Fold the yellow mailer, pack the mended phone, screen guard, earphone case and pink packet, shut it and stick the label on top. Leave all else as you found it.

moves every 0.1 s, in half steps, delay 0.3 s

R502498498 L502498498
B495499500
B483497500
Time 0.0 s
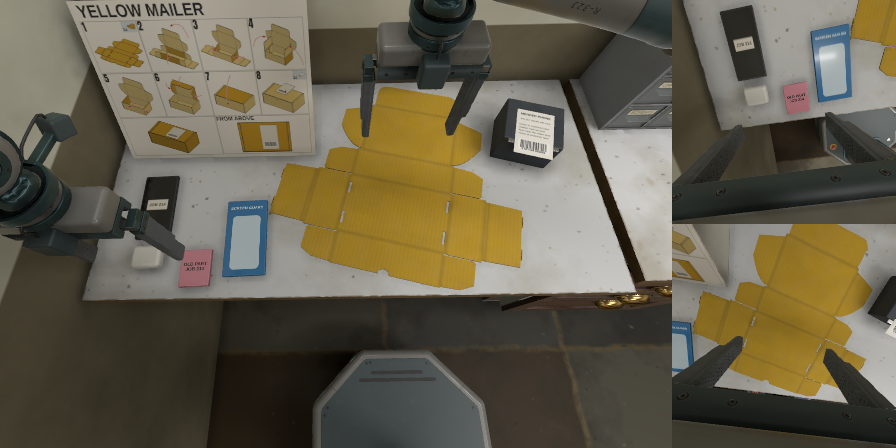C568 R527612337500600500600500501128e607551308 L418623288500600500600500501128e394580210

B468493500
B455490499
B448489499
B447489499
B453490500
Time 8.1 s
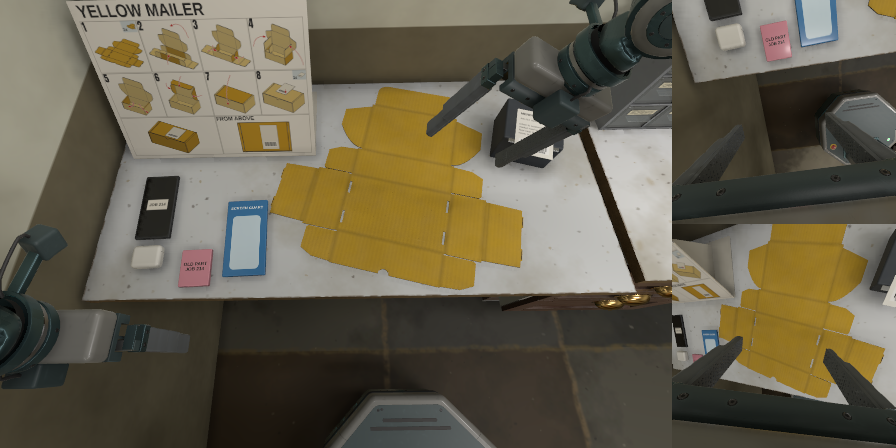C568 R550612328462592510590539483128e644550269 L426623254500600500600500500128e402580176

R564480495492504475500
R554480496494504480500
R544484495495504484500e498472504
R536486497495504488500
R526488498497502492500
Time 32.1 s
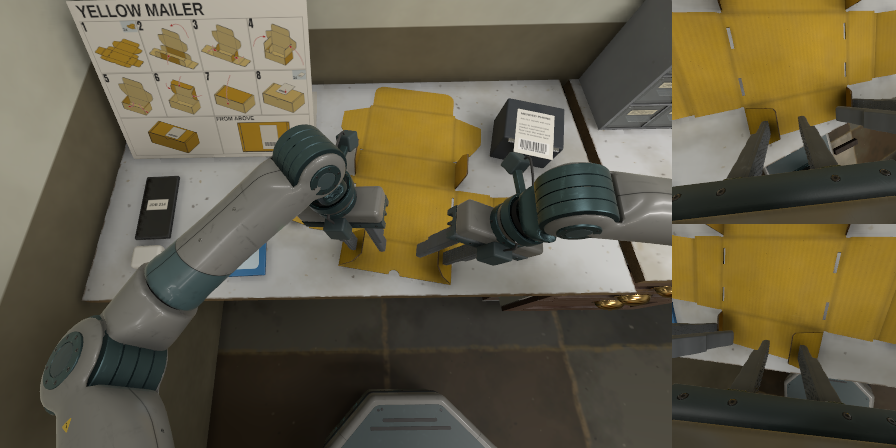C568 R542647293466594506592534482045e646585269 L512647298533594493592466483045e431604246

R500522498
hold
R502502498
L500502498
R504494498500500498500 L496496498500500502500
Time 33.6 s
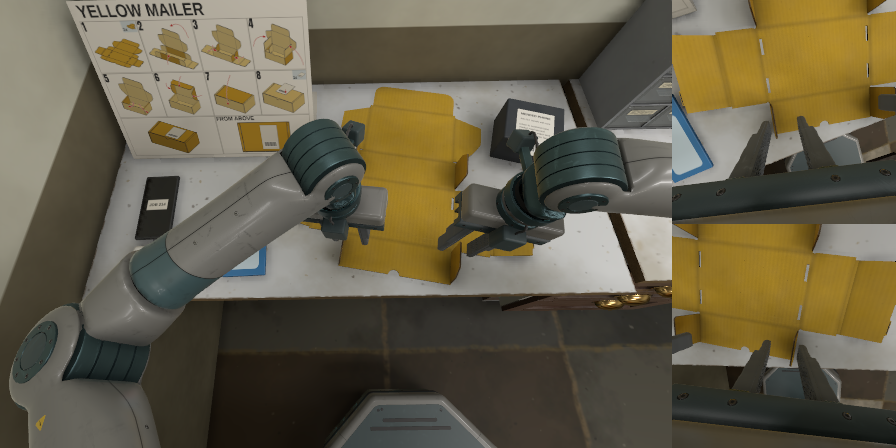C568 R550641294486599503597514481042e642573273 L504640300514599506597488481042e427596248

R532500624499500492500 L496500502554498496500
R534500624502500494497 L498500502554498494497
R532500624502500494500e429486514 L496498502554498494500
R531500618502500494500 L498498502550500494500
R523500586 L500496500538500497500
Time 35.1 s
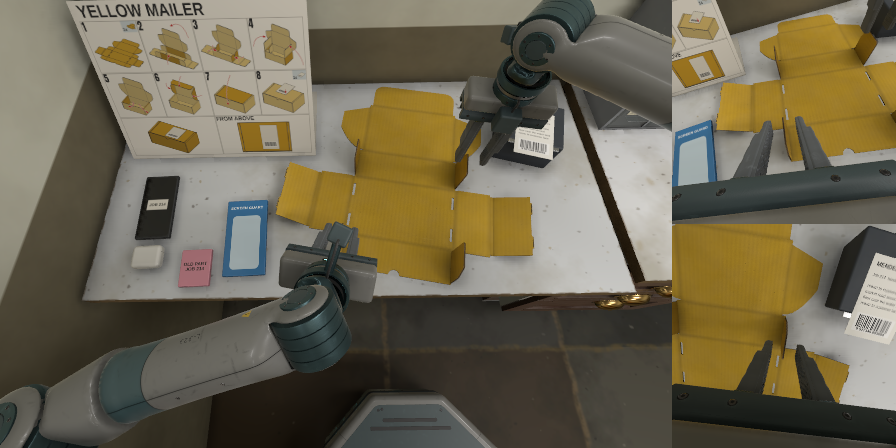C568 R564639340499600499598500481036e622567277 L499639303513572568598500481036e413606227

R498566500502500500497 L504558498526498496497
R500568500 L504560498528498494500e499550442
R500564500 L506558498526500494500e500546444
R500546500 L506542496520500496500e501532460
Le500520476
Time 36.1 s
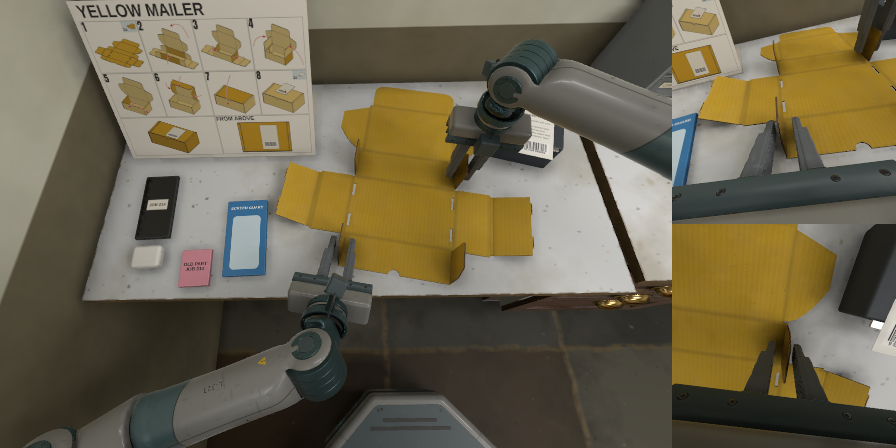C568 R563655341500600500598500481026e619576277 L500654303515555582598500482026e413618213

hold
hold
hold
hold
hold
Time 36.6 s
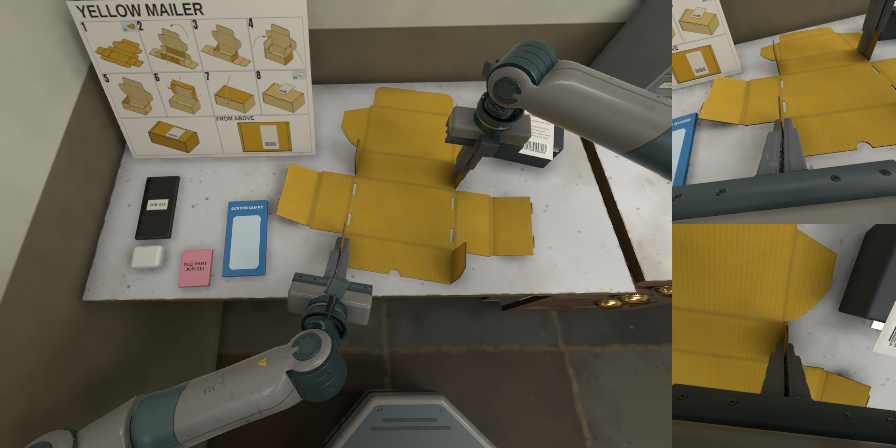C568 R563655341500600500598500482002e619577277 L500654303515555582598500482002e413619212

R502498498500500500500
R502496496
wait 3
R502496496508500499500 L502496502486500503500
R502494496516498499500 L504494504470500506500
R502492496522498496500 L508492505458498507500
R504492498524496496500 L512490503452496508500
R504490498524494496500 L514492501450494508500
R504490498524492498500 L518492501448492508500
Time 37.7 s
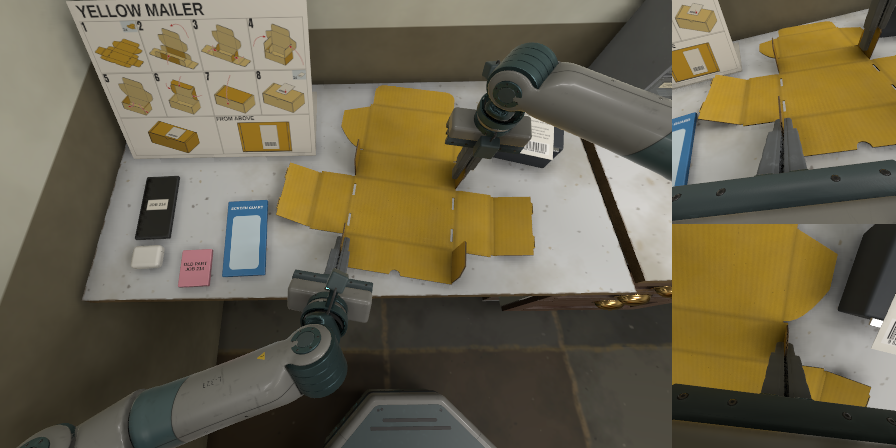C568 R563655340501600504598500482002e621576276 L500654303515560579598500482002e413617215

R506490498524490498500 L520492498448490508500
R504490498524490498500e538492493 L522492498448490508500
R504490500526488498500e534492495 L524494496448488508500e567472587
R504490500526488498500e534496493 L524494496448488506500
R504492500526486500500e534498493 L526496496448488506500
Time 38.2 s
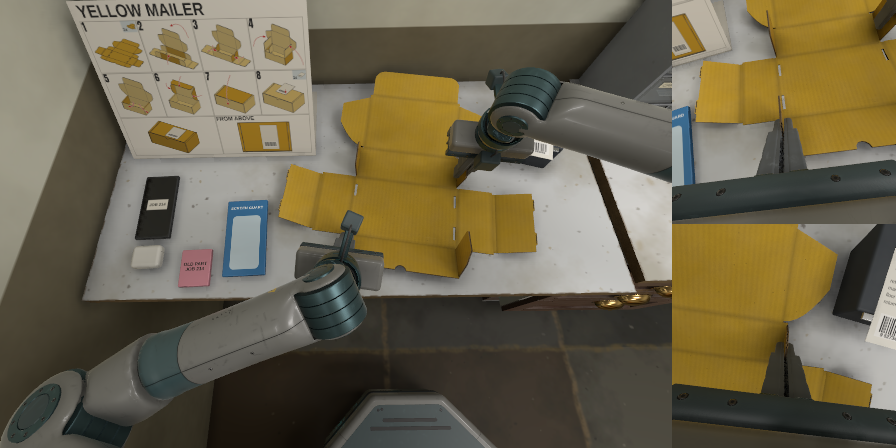C568 R564654341504598521599499485002e629575276 L502652304509583555599500485002e420610232

R506492498524486500500 L526496496450488504500
R506492498524486500500 L526498498450488504500e566464569
R504492498526488500500 L524500498450488504500e557446568
R504492496526488500500 L522502500448490504500e555438566
R502494496526490500500 L520504500448490502500e557438562
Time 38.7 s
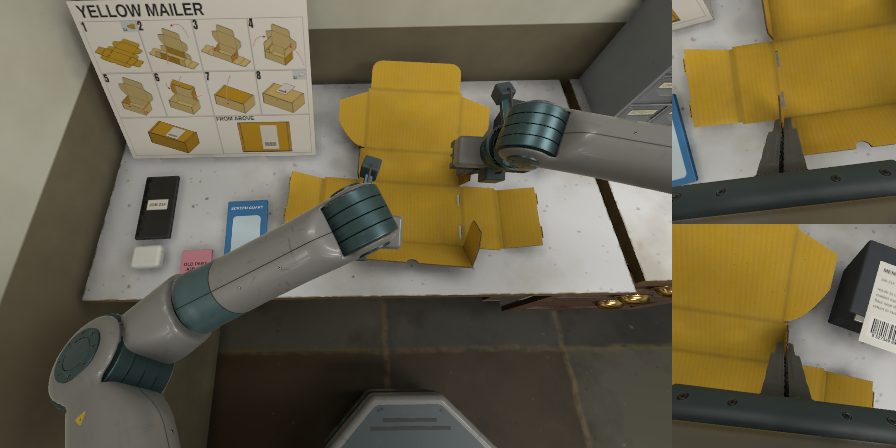C568 R565653341504593537600500491002e636574274 L506651303503596527600500491002e433605247

R502494494526490500500 L516506503448490502500e561440557
R502494494526492500500 L514508503450492500500e562438555
R501494492526494500500 L511510507450494500500e570448551
R499494492526494500500 L507510508450494500500e580458548
R499494490526496500500 L505512510450496502500e594466545
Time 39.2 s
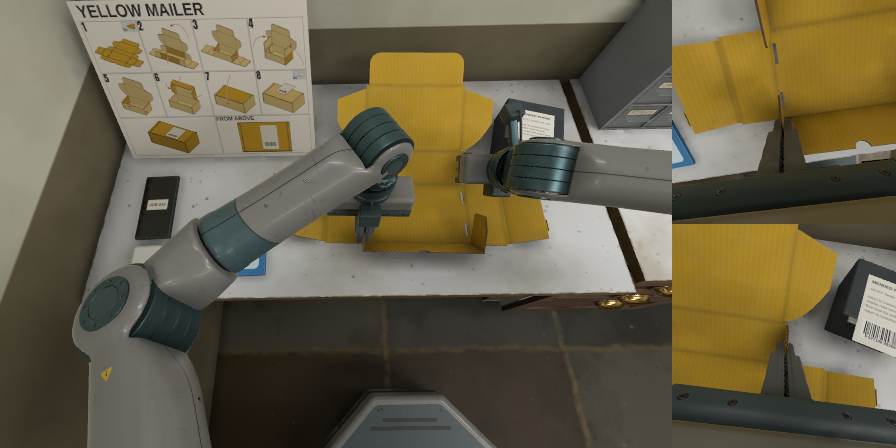C568 R566651341501584554600500498002e642575273 L510651304500599489600500498002e443594260

R499494490524498500500 L505512508454496502500e599478540
R499496492518498501500 L504512506468498500500e576486526
L504510502484498501532
hold
hold
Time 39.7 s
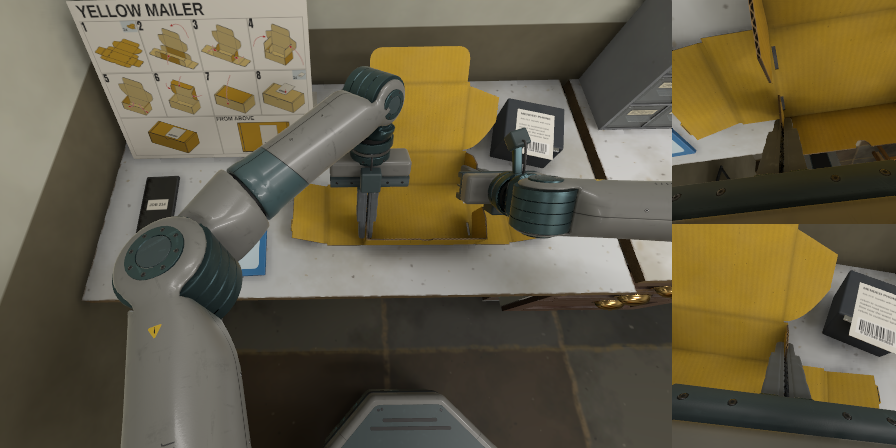C568 R566651340500574568600500500002e645578271 L511651306500589454600500500002e459584269

hold
L498492502
L497466518e519466511
L497434538502500500500e534434521
L498410556506500500500e542412525
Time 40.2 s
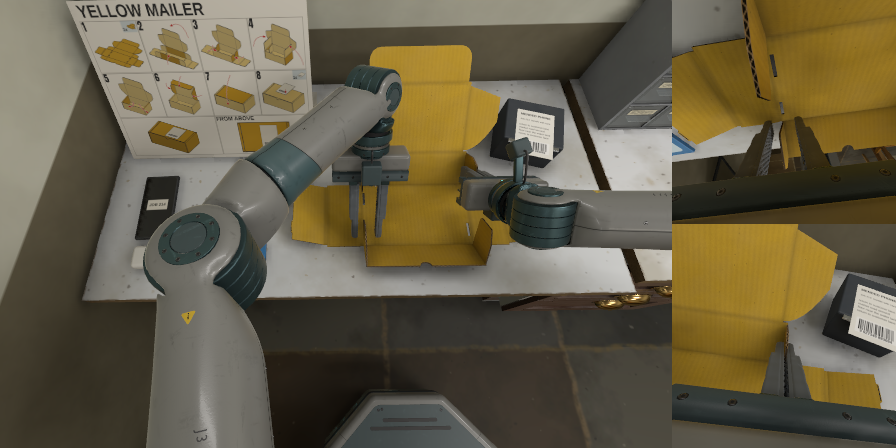C568 R566650340499571571600500501002e646579271 L512653306500585448600500500034e464584271

L499406566512500499500e544416523
L497424570526500500500
L498448572538500501500
L497470568548500500500
L499482566552500500500
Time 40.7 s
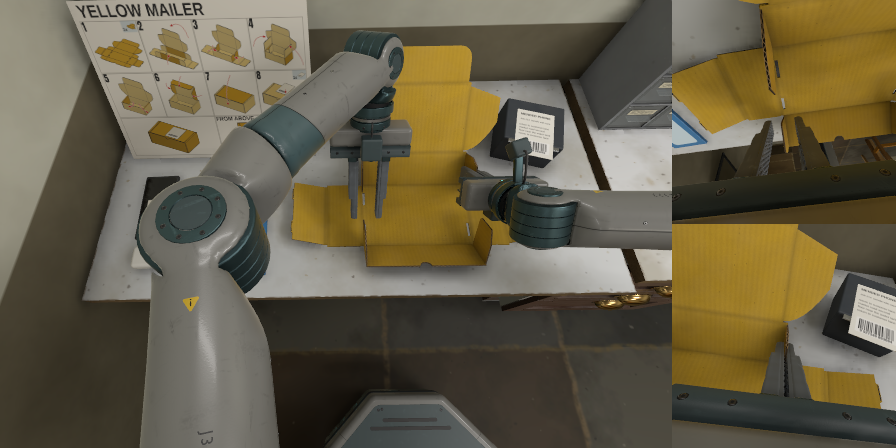C568 R566651340499571570600500501002e646580271 L511644312500586449600500501034e468572274

L499490566552500500500
L501498564550500500497
L501522560542500499500
L502550552528500500497
L503582536508500499500
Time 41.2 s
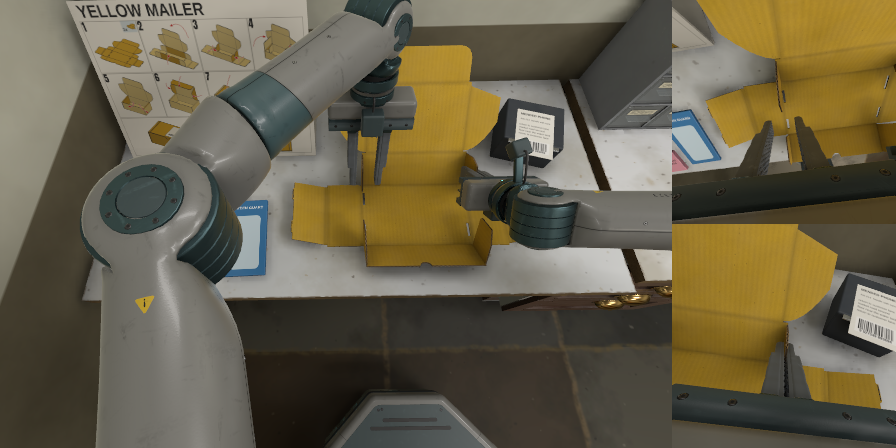C568 R566650340499571571600500501002e646580271 L511635328500597477600500501034e462564273

L504596520490500499500
L504578506486500499500
hold
L500516496496500500500
L500504496
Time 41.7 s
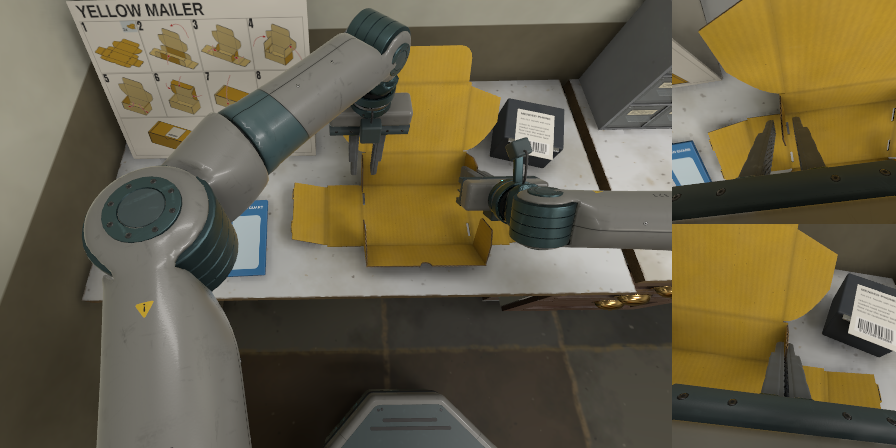C568 R566651340499571570600500501002e646579271 L511646338500600492600500501028e462569273

hold
L500500498500500500472
L500498498
hold
hold
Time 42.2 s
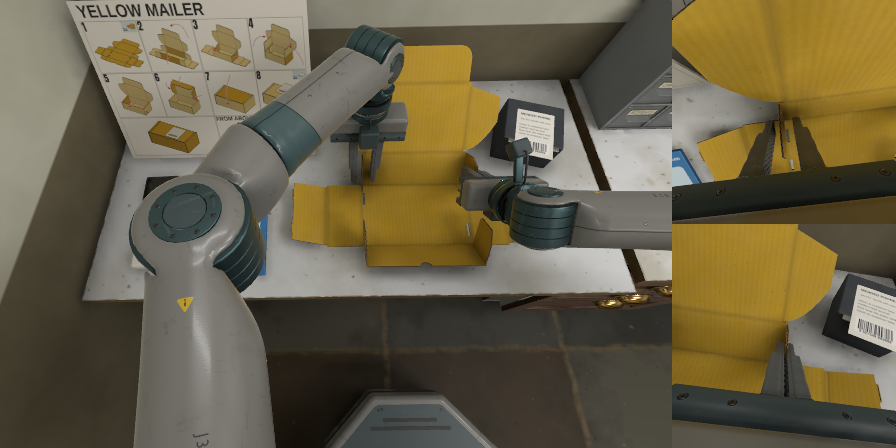C568 R566650340499571571600500501002e646579271 L511651338500599487600500501028e467573274

hold
hold
hold
R500498498502500500532
hold
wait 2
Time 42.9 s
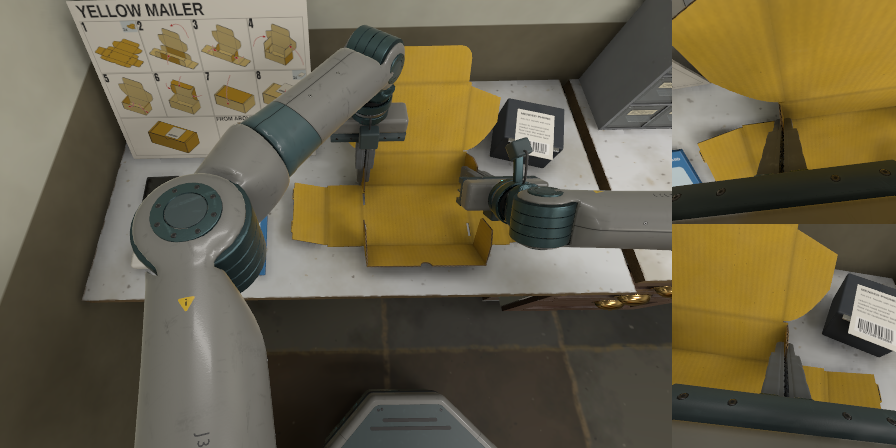C568 R566651340499571571600500501002e646579271 L511652338500599487600500501002e467573274

R502492494500500500503
R502466468
R501438440500502500509
R500428426496512504500e506466504
R502436428491526511508 L500498498504500500500
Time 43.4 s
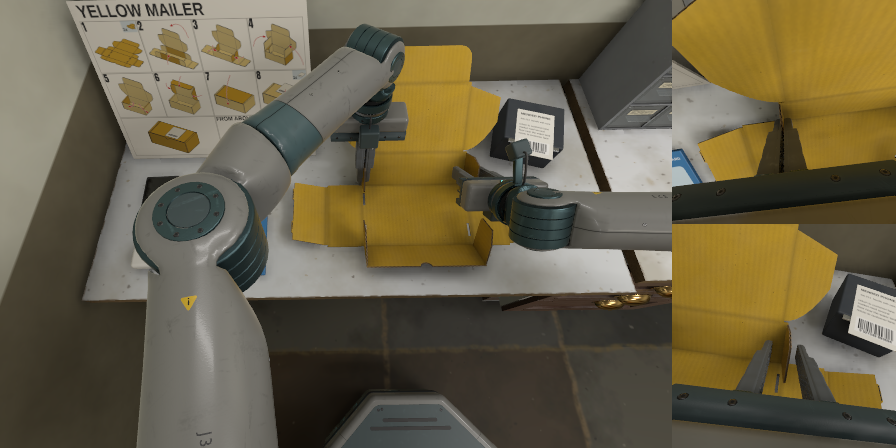C568 R566651340499570571600500501037e646580271 L511651338500599487600500501002e467573274

R503454442485536513500 L500498496514500501500
R502470454481542518507 L500500494524500500500
R501480464479544518500 L499498492532500500500
R500486468479546518507 L499498488536500499500
R500490472479546518500 L501498488536500499500
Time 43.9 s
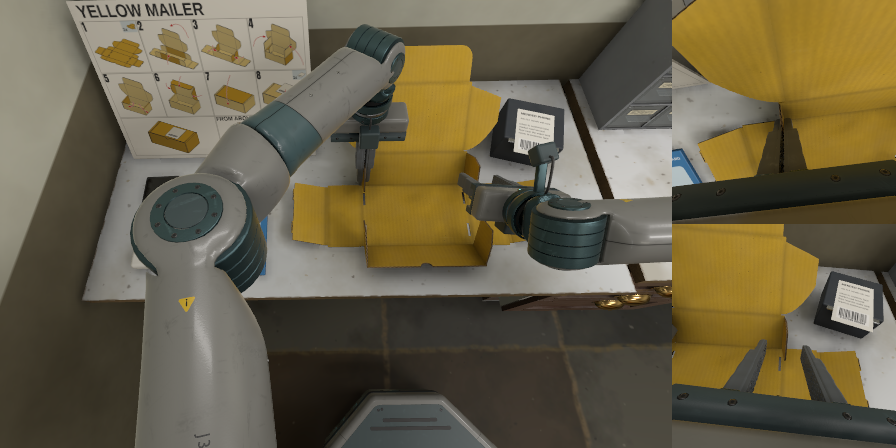C568 R567640328503573568599505491054e647575271 L511651338500599488600500501002e466573274

R500492474481546518508e471506508 L501498488536500499500
R500492476481546518500 L503498488536500499500
R502492478481546518507 L503500488536500499500
R502494480481546519500 L501500488538502499500
R502496480481546519507 L501500488538502499500e456504477
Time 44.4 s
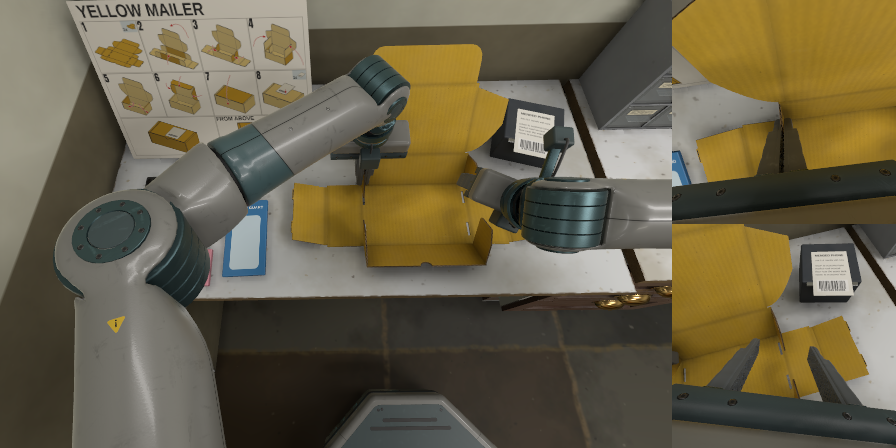C568 R567637322513583555591513460076e642576272 L511651336500599511600500501002e452572269

R500496480481544519500 L501500488538502501500e462508479
R500496480479544518508 L503500488536500501500
R502496480479544518500 L503502488536500501500
R502496480481546518507e496502500 L503502488536500501500
R502496480481546519500e500498500 L501504488538500499500
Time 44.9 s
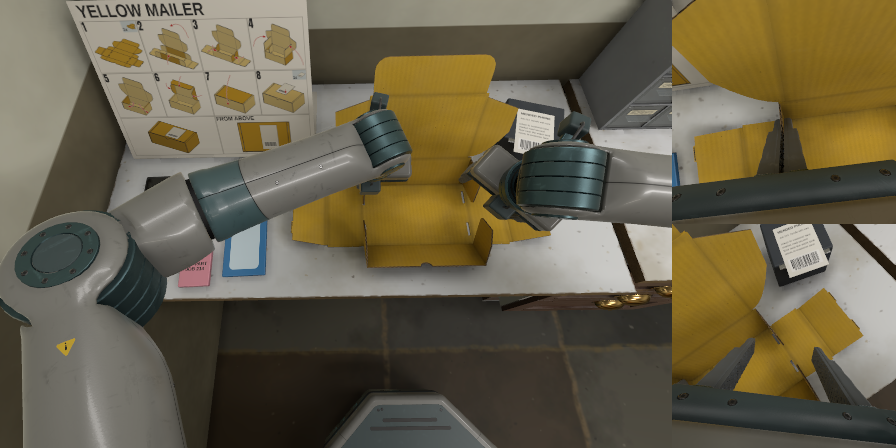C568 R567636318516590541574516434090e639578273 L511652334500594533600500501002e441573264

R502496480481546519507 L501502490536500499500
R502494480481544519500 L501500492526502500500
R502496480481544518508
R502496480481544518500
R502496480479546520507
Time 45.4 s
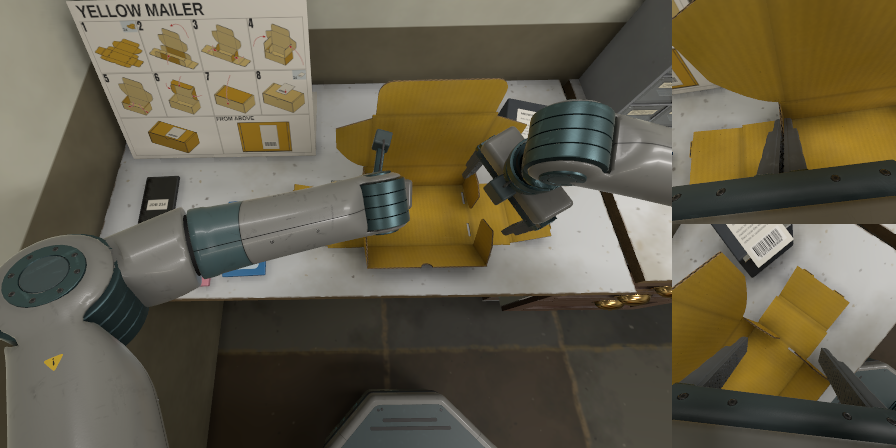C568 R567636315514597522545513412112e638579273 L511652332499582557600500501002e436578260

R502496480481546519500 L502498498502500500500
R502496480481544518500
R501496484487530513500
hold
hold
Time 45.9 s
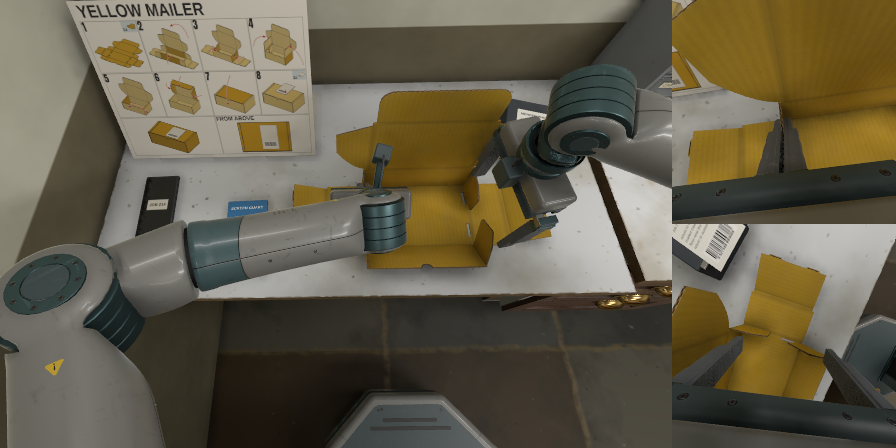C568 R567635311505600506514505401127e639583272 L511653332500579561600500500002e435579259

hold
R502500498500502500500
hold
hold
R502514496
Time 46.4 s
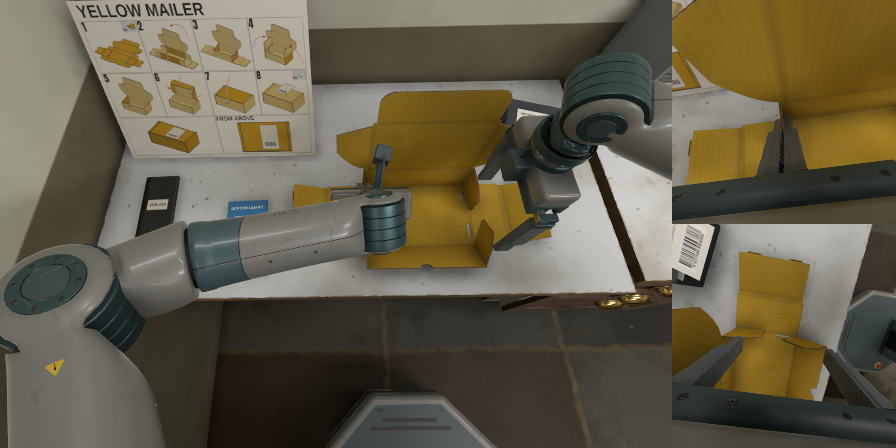C568 R567635309500600500501500400127e641585271 L511652332500579562600500501002e435579259

R502530496
R502544494
R502546496498500500500
R502532500494502500500
R500516504490502501492
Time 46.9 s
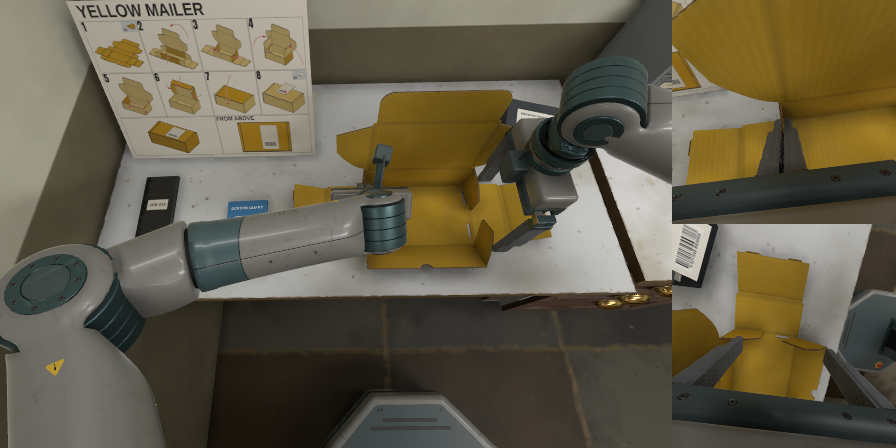C568 R567637309500600499500499400127e641586271 L511652332500579562600500501002e435579259

R501502508488500501500
R501502512488500501489
R501502516488500499500
R501504516490500499489 L502498500
R501504516490500499500e477488510
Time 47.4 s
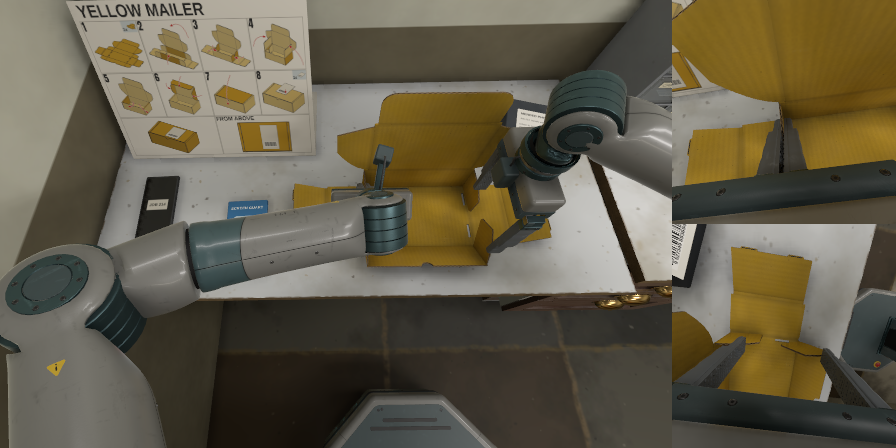C568 R567642309500600496500496400118e640589270 L511653332499579562600500501002e435580259

R501504516496500500488
R501502518508500499500
R502502522522500500486
R502504526528500500500
R502508528526500500494
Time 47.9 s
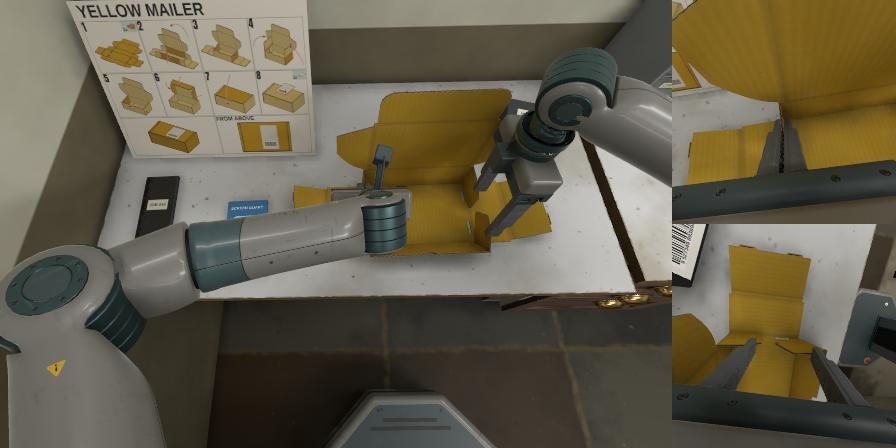C568 R567641313500599488500488401086e636587272 L511653332500579562600500501002e435580259

R502514524516500501500
R501518518504500500500
R503522510
R502526504
R502526498
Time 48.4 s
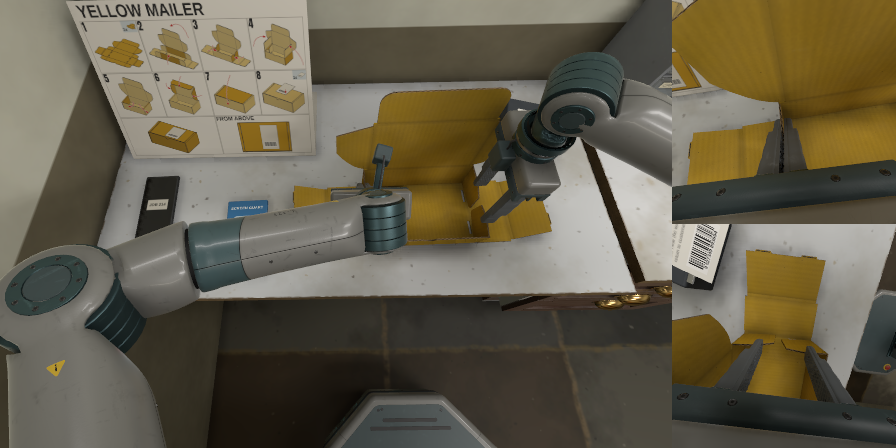C568 R567641318500600501500501400066e638586271 L511653332499579562600500501002e435580259

R502524496502500500492
hold
hold
hold
hold
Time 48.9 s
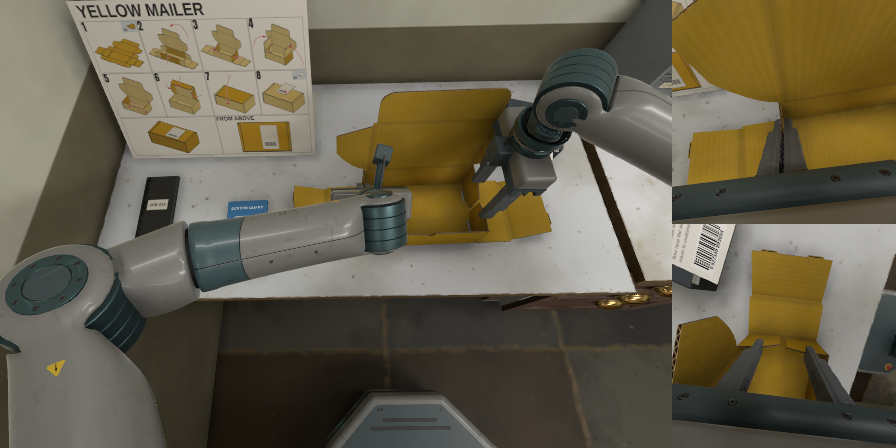C568 R567642320500600500500500400064e637586272 L511653332499579562600500501002e435580259

hold
L502498498500500500528
hold
hold
hold
L501482486
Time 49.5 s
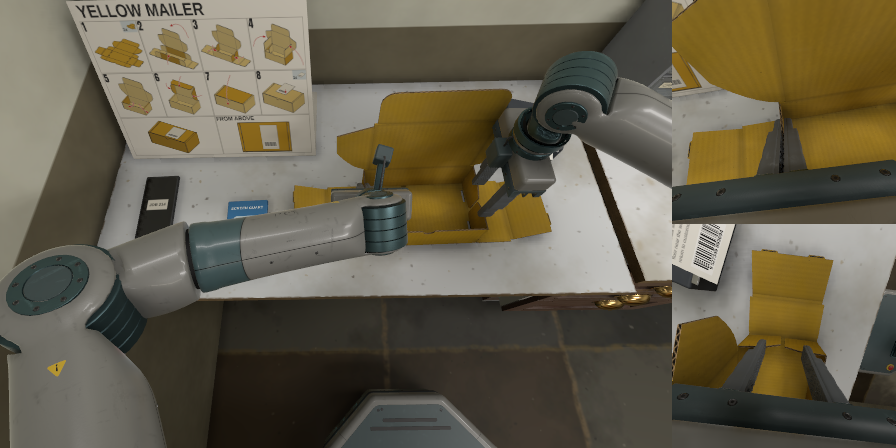C568 R567643320500600501500501400057e637586272 L511653332499578562600500501004e435580259

L501452462500498500500
L494428444496498496497e473458490
L479420435487498493500
L458432447475500490494
L443456462467502487500
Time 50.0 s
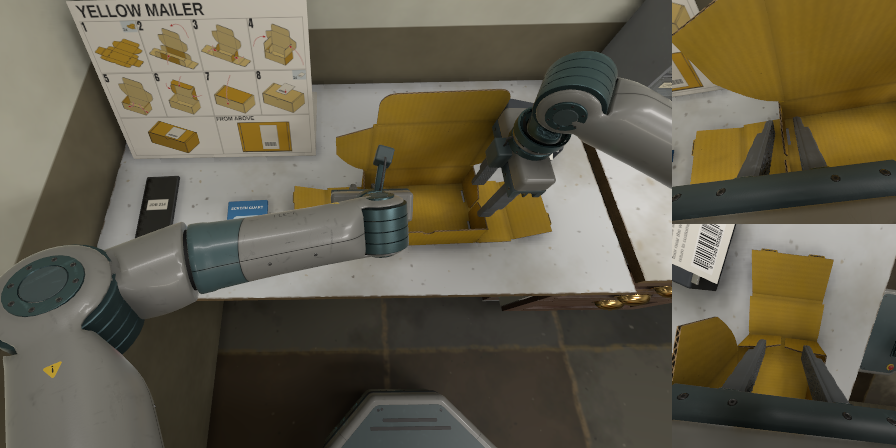C568 R567643320500600501500501400057e637587272 L511650330499579562600500501030e434579259

L432476479461504485496
L427488492456504481500
L425494496456506481496
L428494498456506479500
L428496498456506481496
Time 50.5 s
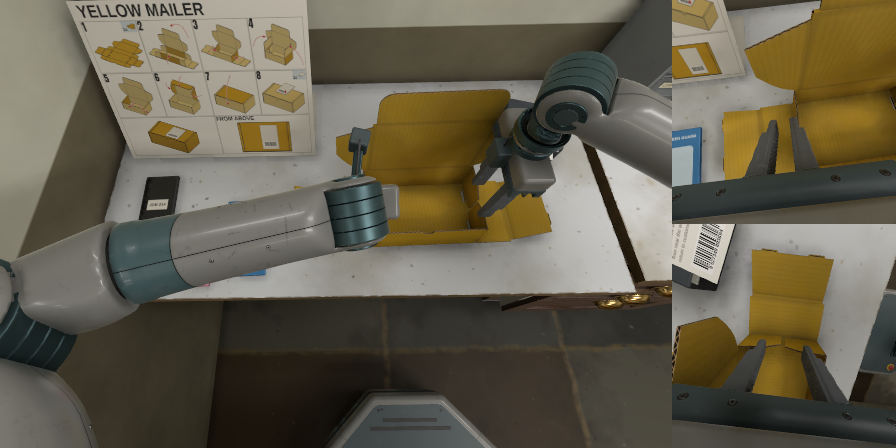C568 R567643320500600501500501400057e637587272 L503639320505587550600494501019e424569253

L428498498456506479500
L428504498458506477497
L426516498462506475500e491514489
L426538498470506470494
L428564498479504466500
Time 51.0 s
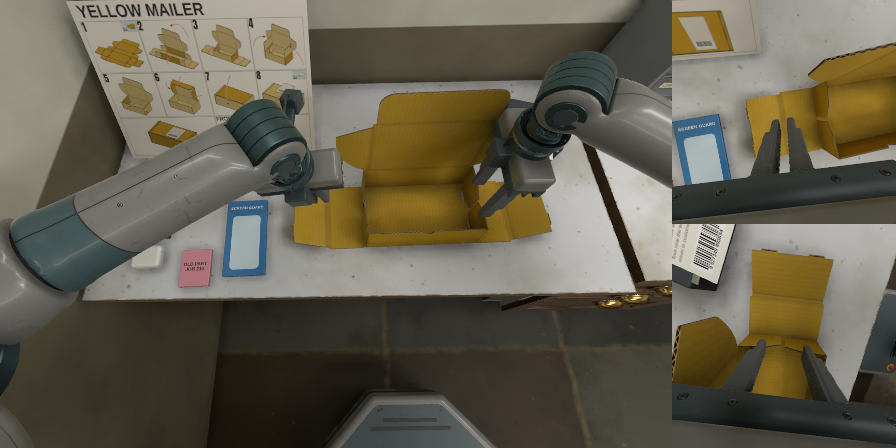C568 R567643320500600501500501400057e637587272 L488639320518596521598481501011e416566246

L440570497490502469500
L462550497496500478500
hold
L496508500
hold
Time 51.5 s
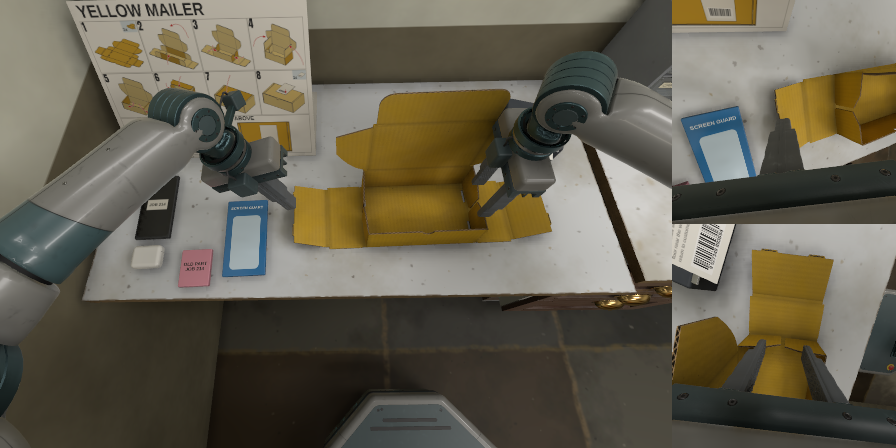C568 R567643320500600501500501400057e637586272 L474647320538593501592462503000e413573242

L502500500
hold
L504510498
L508532497502500500500
L514542497
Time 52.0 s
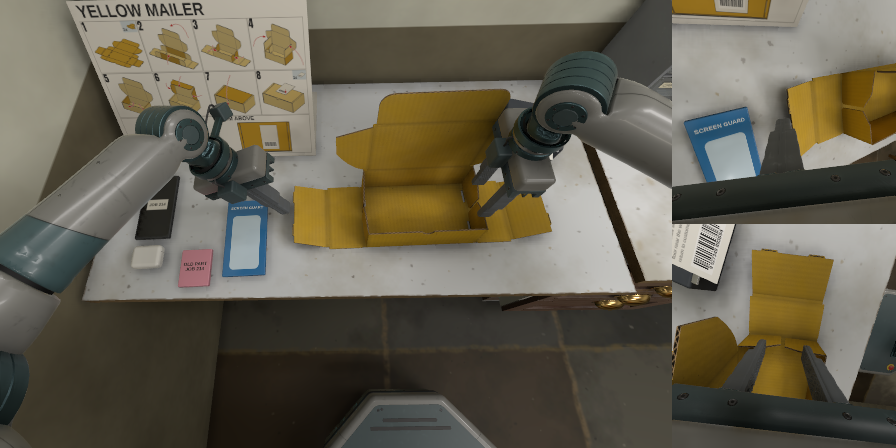C568 R567643320500600501500501400057e637586272 L472650320542591501591458503000e412575241

L518532497
L526512498500500498500
L536490499501500492500
L550472500501500486500e507500508
L564456501500500480500e507496508
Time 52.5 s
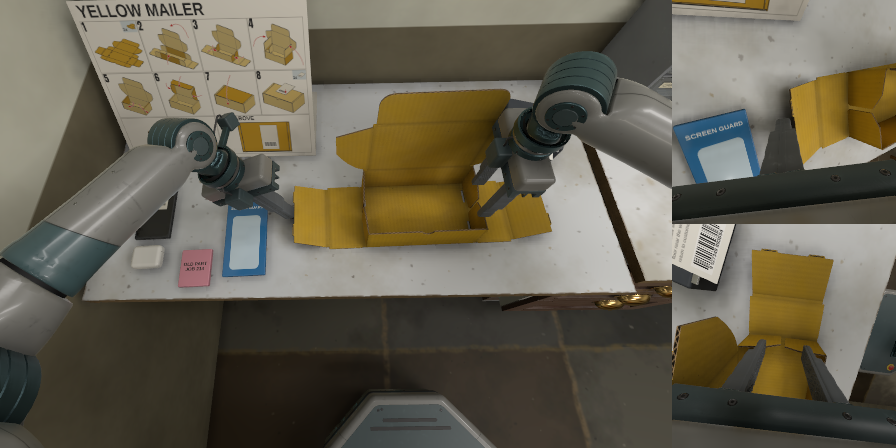C568 R567643320500600501500501400057e637586272 L473656319543590501590457503000e413578241

L574446500500500478500
L578438502500500476500
L578440502502500474510
L574450500502500474509
L574462500500500474519
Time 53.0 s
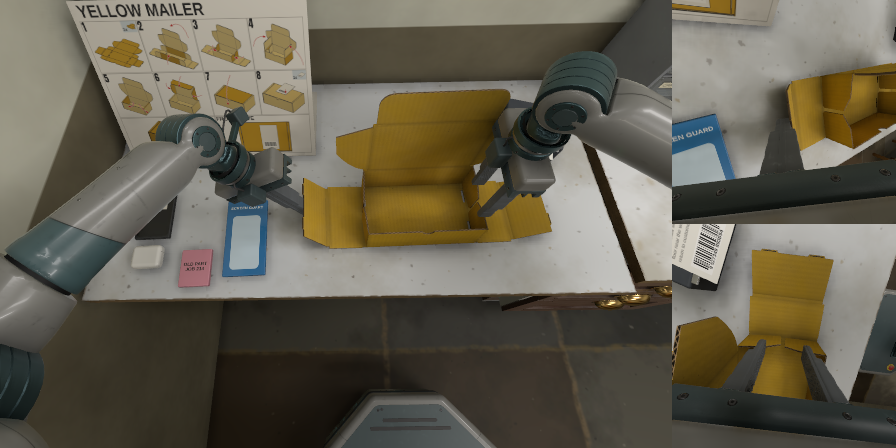C568 R567643320500600501499501400057e637587272 L482651320551586502586449503000e414578242

L576474500500500476500
L580482502500500480528
L582486502501500482500
L580488502501500488506e528514524
L574490500e528506526
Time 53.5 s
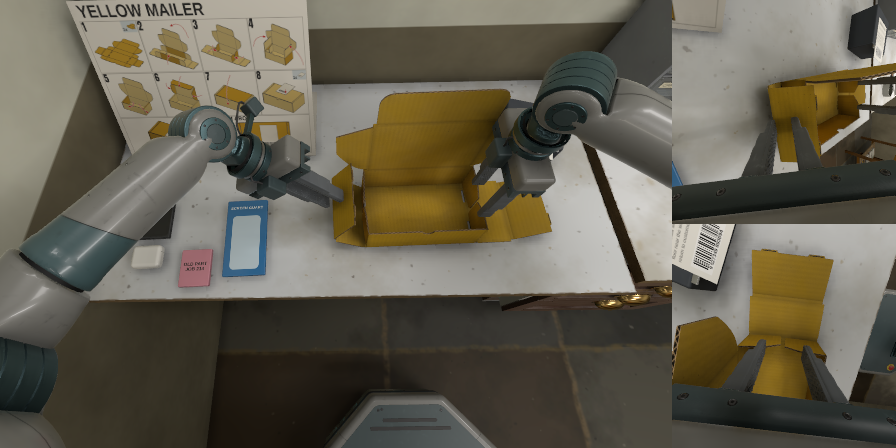C568 R567643320500600501499501400057e637587272 L498641320565576503576435502037e415580243

L562496499e526502524
L548508500e524508520
L532520500500500506500e524506520
L518530499499502516500e526492526
L510534499498502530496e531476532
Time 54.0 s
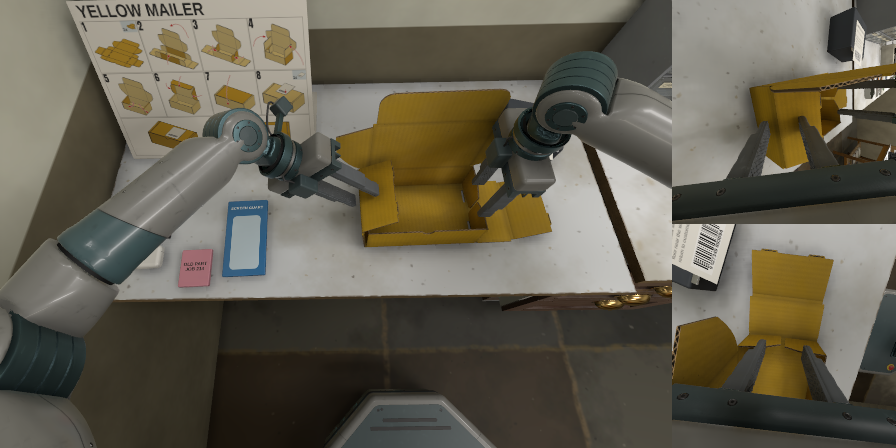C568 R567643320500600501499501400057e637587272 L512639321570571503571430502046e420582246

L504534498497500540500
L504534498498500546492
L500536500498500550500
L502538500498500552495
L502542500500500552500
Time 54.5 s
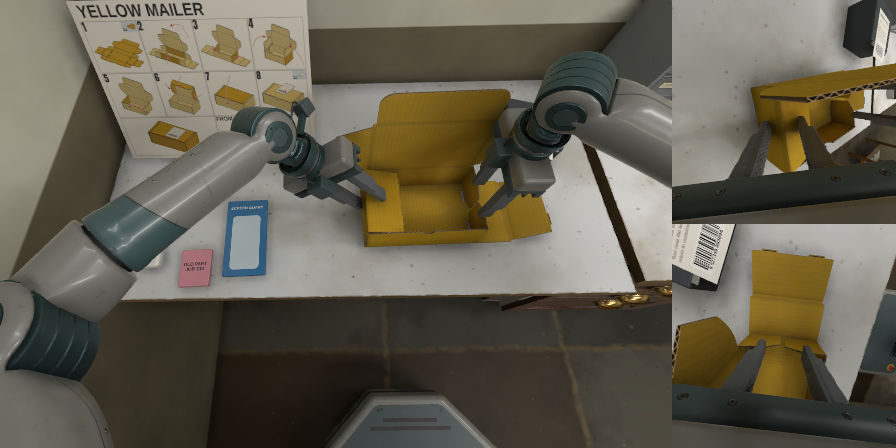C568 R567643320500600501499501400057e637586272 L514645321559581502581441503037e424580251

L502540500500500552497
L502538500500500552500e582468554
L500530500500500550497
L498522500500500548500
L494516500507498540491
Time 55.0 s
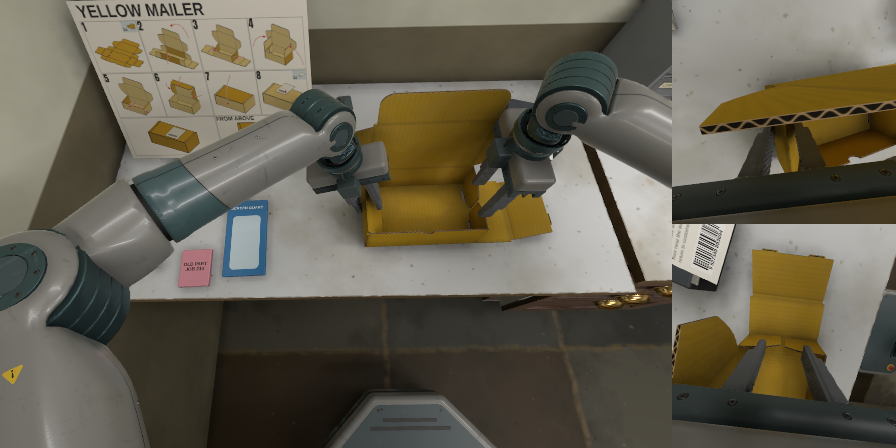C568 R567643320500600501499501400056e637586272 L514651320528596501596472503030e435572260

L488510501522498526500
R497500490500496500482 L492506501537498513490
R489466485500488498500 L492502499546500504500
R475448482500478498480 L498498498548500500500
R455440485500466500500e465460517 L498498496548500500500e464502481
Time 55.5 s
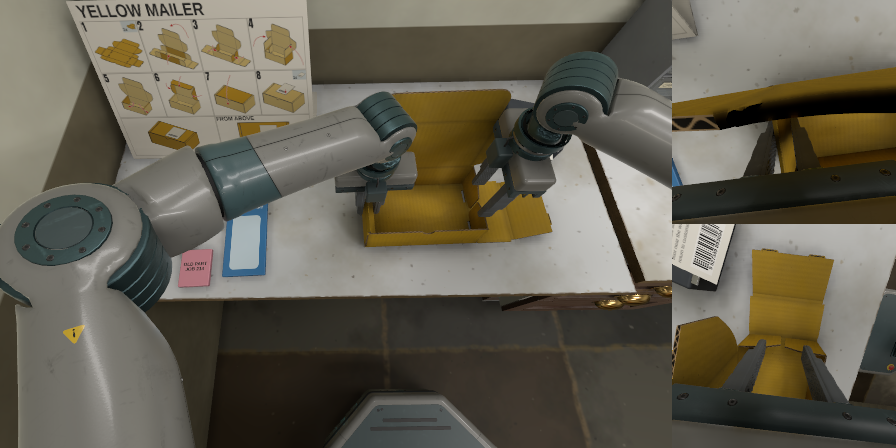C568 R567643320500600501499501400056e637587272 L513654321500600507600500503018e447565268

R441456487500458500494 L500496496548500500497
R435474489500452500500 L502496496546500500500
R433486493500450500494 L502496496546502500500
R433490495500448500500 L502498498546502502500
R431490493500448500494 L502498498546500502500
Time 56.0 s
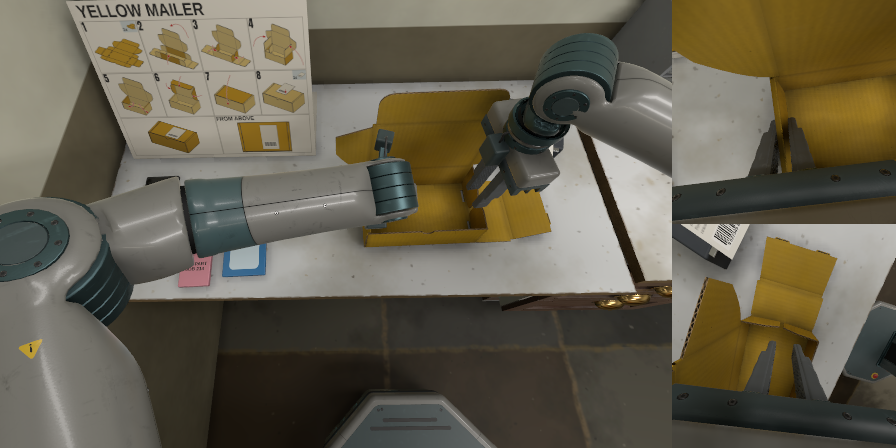C568 R560635317500600500518500402026e633582274 L512654321498592538600500504014e439565264

R431492491500448500500 L502498498546500500500e495548490
R433492493500448502496 L502496498538500501500
R435492495500448502500 L502496498526500500500
R438494499500448504500 L502498498512500501493
R442496501500450506500 L502498498504500500493
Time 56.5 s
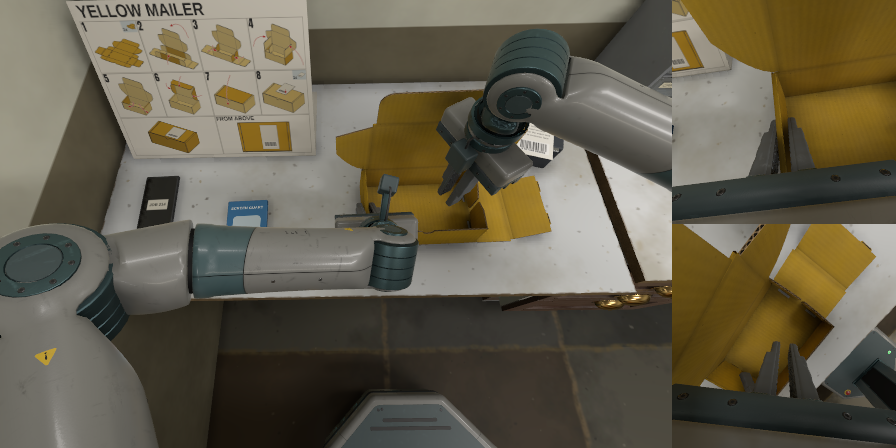C568 R547633316500600500551500414009e622579276 L512654321498576565600500503014e436572261

R444498504501450508500 L502498498502500500494
R446500504501450510500 L502498498500500500495
R446500506503450510497 L502498498500500500495
R446500506503450510500
R446500506503450510492
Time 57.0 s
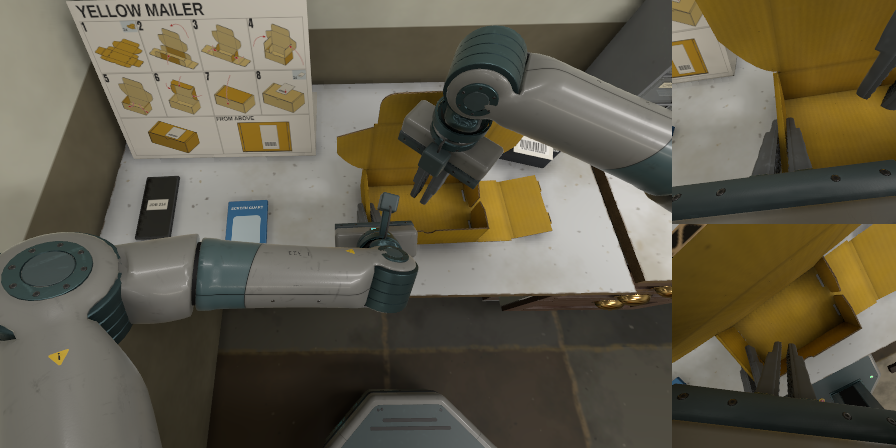C568 R534633317497600499578502437010e611577277 L512654321498570571600500503009e436575260

R446500506501450510500
R446502506501450510500e450490498
R446504508501448510500
R449512514503448508500
R449526520502448506500
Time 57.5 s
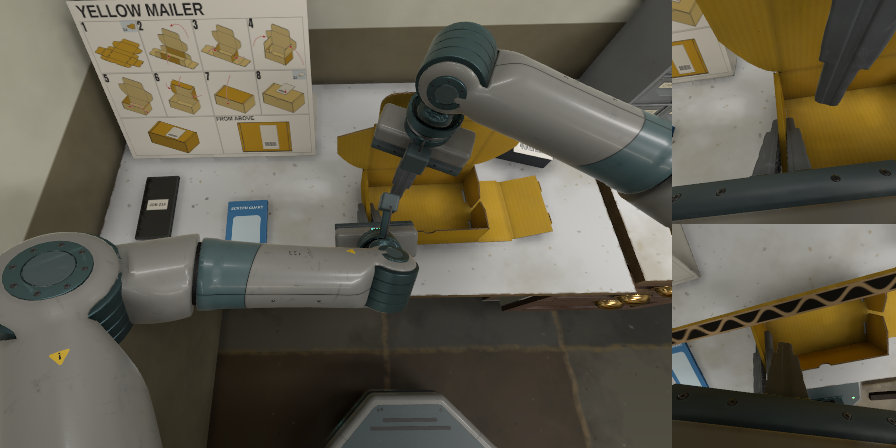C568 R524633318491600498594507467000e603577276 L512654321498571571600500503008e436575260

R460536521502458504500 L502498498500500500500
R473540514
R489536507 L502498498500500500508
R498534500
R502532498500498500500 L502500498
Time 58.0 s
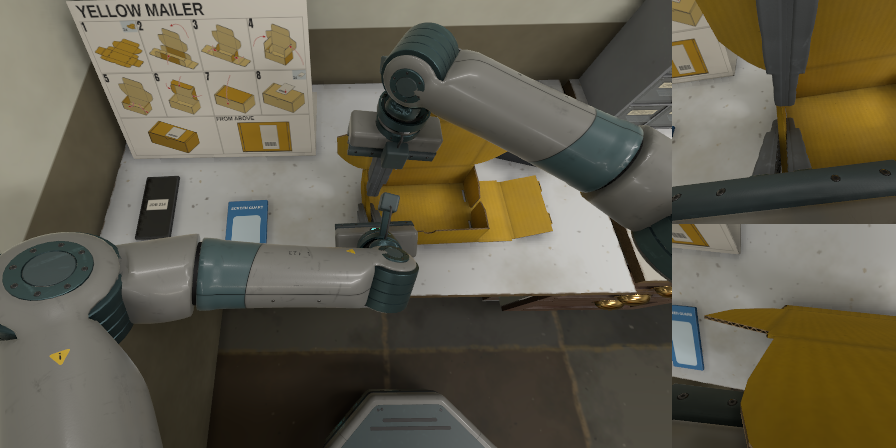C568 R513638322488599494599512499000e591576275 L512654321498571571600500503008e436575260

R502540498 L502502498
R502544498 L502506498
R502546498 L502508498
R502548498 L504510498
hold
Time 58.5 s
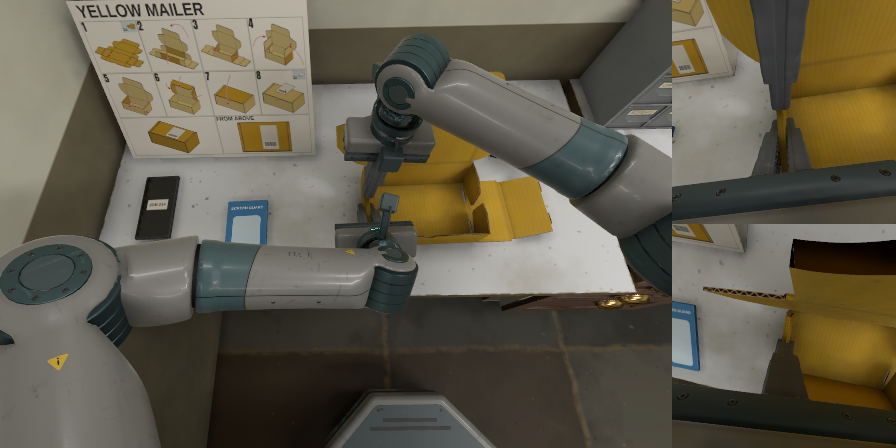C568 R513640322488599495599512503000e588577274 L512654321498570571600500503009e436575260

hold
hold
hold
hold
R502546498 L502508500
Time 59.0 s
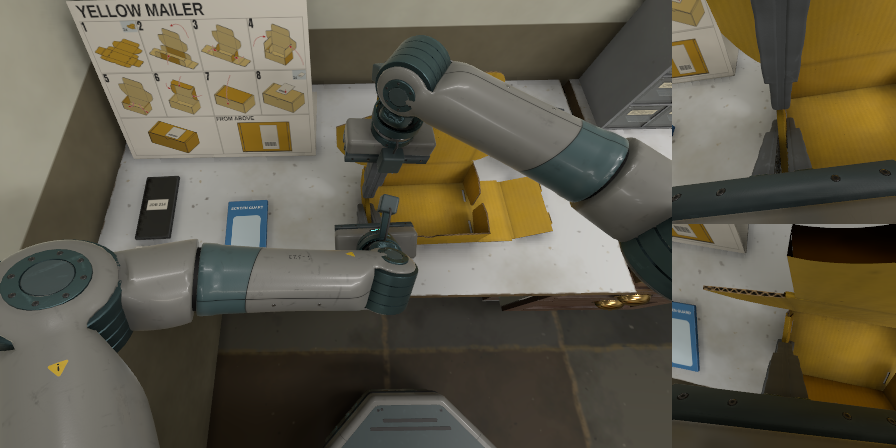C568 R513640322488599496599513503000e588578274 L512654321498570571600500503009e436576260

hold
hold
hold
hold
hold
